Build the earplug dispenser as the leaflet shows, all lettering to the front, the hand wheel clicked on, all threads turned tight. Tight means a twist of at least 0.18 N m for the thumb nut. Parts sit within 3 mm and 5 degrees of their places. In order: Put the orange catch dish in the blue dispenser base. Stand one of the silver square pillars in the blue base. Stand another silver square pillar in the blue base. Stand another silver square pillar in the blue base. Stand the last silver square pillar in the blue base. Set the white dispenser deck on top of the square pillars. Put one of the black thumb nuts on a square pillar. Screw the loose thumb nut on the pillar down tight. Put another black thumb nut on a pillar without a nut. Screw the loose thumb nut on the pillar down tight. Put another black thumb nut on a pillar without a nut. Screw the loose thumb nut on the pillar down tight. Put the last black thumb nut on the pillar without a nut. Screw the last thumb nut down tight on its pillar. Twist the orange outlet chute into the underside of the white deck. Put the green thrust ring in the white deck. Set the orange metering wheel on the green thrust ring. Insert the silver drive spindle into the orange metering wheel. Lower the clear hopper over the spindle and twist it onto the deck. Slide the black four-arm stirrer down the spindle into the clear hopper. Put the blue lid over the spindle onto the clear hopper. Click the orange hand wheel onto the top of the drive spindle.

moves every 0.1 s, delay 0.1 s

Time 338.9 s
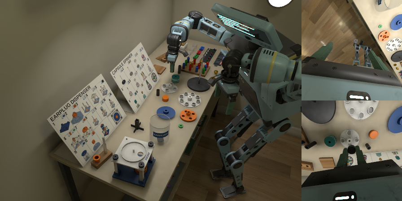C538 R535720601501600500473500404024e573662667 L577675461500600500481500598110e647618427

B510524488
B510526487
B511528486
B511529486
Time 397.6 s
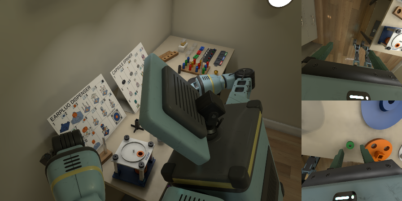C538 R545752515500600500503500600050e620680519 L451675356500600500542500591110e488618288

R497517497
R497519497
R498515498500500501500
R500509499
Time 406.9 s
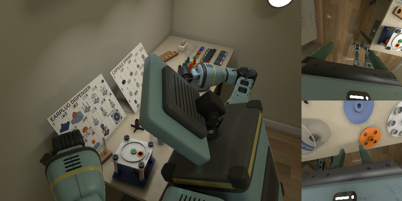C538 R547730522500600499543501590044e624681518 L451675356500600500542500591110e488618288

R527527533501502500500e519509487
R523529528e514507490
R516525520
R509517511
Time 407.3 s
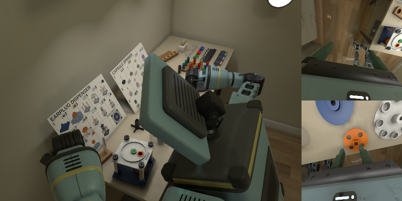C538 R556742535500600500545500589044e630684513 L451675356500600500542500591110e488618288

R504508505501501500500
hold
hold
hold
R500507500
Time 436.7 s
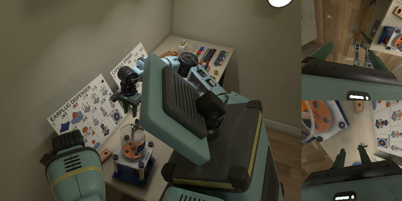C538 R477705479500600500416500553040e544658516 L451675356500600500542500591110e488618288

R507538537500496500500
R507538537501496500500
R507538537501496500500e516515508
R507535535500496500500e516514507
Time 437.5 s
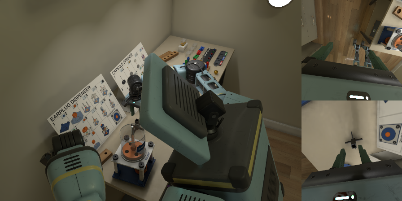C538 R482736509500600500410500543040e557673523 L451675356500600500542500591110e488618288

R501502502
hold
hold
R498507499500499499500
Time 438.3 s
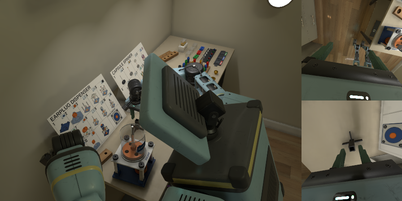C538 R481745509501600500409501541040e556676523 L451675356500600500542500591110e488618288

R500514500
R500507500
hold
hold
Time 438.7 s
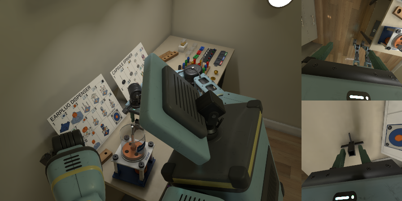C538 R481748510500600500409500541040e555678523 L451675356500600500542500591110e488618288

R500500500501500500469
hold
hold
hold
hold
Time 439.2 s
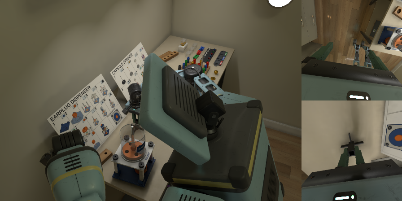C538 R481748510500600501409500541018e555678523 L451675356500600500542500591110e488618288

hold
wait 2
R500489500
R500475500
R499459500
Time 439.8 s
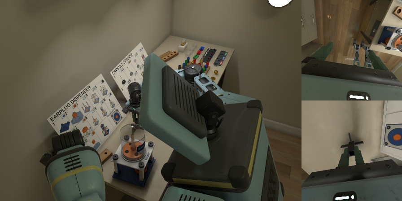C538 R481745510500600501409500541018e556677523 L451675356500600500542500591110e488618288

R500449499e502476500
R500445497
R500446493
R500451481499499500500
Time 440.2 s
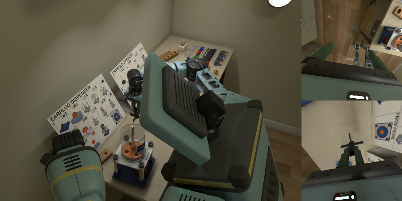C538 R481721508500600501409500541018e557667523 L451675356500600500542500591110e488617288

R499456469499498500500
R499460461500498499500
R499461459500498499500
R499461459500498500500e486477489
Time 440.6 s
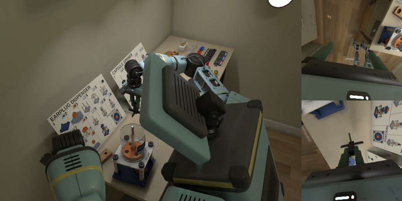C538 R481705495500600501408500539018e554661521 L451675356500600500542500591110e488617288

R500462460499498500500
R500462460499498500500
R499462459
R499463458500498500500
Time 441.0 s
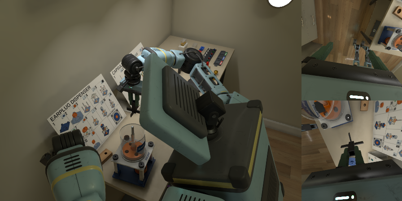C538 R482688477500600500407500536018e548652516 L451675356500600500542500591110e488617288

R499464457500498500500
R500468455500498500500e482476477
R500473452499498500500e482477475
R500483451499498500500e481483475
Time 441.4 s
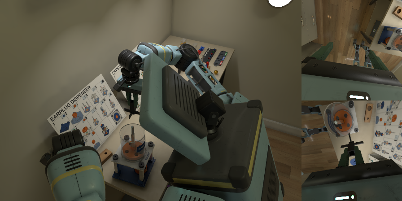C538 R482673458500600500406500534018e540642507 L451675356500600500542500591110e488617288

R500493454500498500500e481488476
R499499465500498500500
R500501477
R500502489
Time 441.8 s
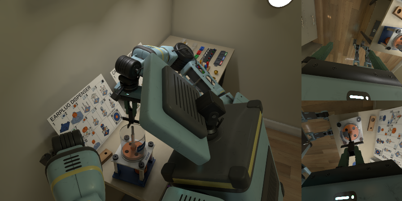C538 R482670441500600500405500531018e532636496 L451675356500600500542500591110e488617288

R500501497
hold
hold
R501505500501500500500
R501511500502500500500
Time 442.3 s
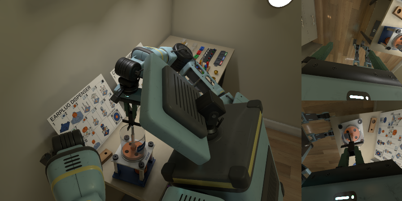C538 R482671439500600500405500531018e531636495 L451675356500600500542500591110e488617288

R501515500
R500517500
R500519500
R500519501500500499500
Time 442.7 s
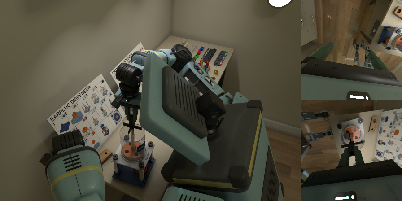C538 R482678439500600501405500531018e530639497 L451675356500600500542500591110e488617288

R500519500
R500519500
R500519500
R500518500e500505503
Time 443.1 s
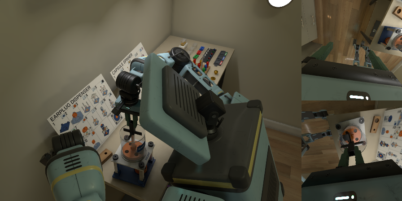C538 R482685439501600502405501531018e529642498 L451675356500600500542500591110e488617288

R500519500
R500518500
R500519500
R499519500
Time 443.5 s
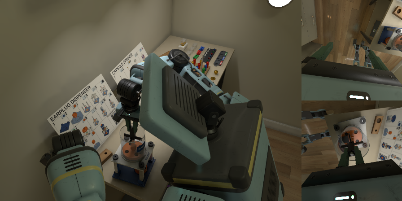C538 R482693439501600501405501531018e528645499 L451675356500600500542500591110e488617288

R500517500
R500514500
R500508500
hold
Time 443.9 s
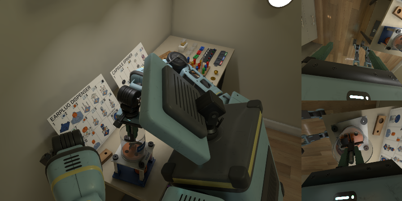C538 R482701439501600501405501531018e528649500 L451675356500600500542500591110e488617288

R500500500
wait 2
R500502500
R500505500
R500506500
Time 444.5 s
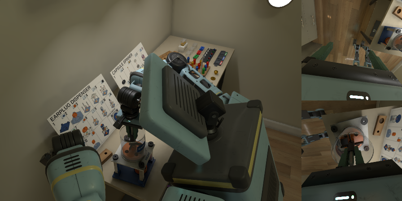C538 R482702439501600501405501531018e527649500 L451675356500600500542500591110e488617288

R500506500
R500506500500500501500
R500505500
R500503500
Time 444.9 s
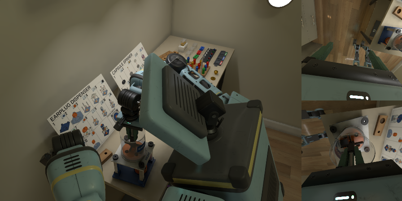C538 R482705439500600501405500531018e527651501 L451675356500600500542500591110e488617288

hold
hold
R500501500500500500513
hold
hold
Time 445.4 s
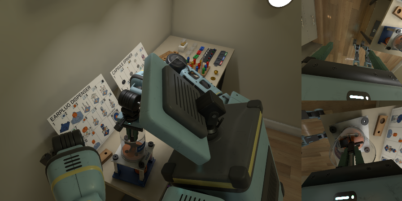C538 R482705439500600501405500531018e527651501 L451675356500600500542500591110e488617288

hold
R500499500
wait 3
R500489500
R500476500
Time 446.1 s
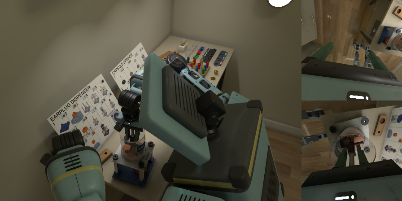C538 R482705439500600501405500531031e527651501 L451675356500600500542500591110e488617288

R500462500e505480495
R501453501500500499511e507476494
R504453508e511478498
R508462518499500500517
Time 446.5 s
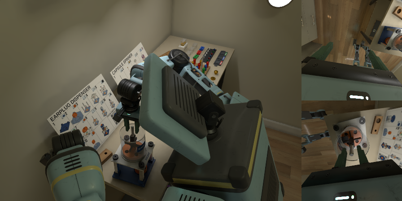C538 R482690439500600501405500531039e529644499 L451675356500600500542500591110e488618288

R513482533
R518502544
R520516547
R519522545
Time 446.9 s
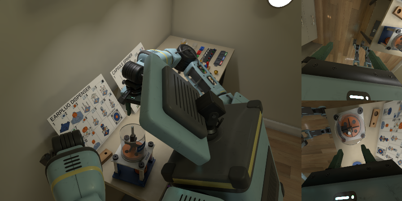C538 R487681452500600500405500531056e539643507 L451675356500600500542500591110e488618288

R519525544500499500500e535520526
R519525544e538520524
R519525545e539520521
R519526545e539521518
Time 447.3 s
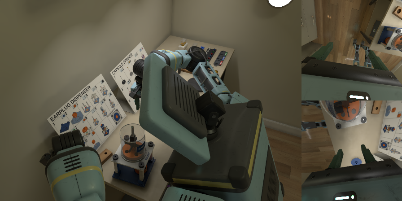C538 R496693474500600500405500530056e559654521 L451675356500600500542500591110e488618288

R519525544e538519514
R519526544
R519525544
R519525545
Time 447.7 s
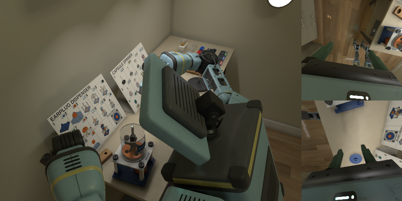C538 R504704493500600500405500530056e575663526 L451675356500600500542500591110e488618288

R518525544
R519525544500499500500
R519525544
R519525545
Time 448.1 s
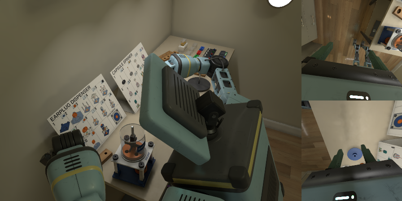C538 R512714513500600500404500529056e589670527 L451675356500600500542500591110e488618288

R519525545
R519525544
R518528542
R516531538
